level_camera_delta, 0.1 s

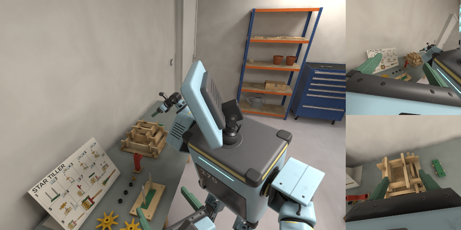R -136 653 1227, -70 67 24, 33 0 94, 80. L -26 401 290, -50 7 86, 87 3 50, 110. Base. Camera 927, -1 48 88, 100 1 0

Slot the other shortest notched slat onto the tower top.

done
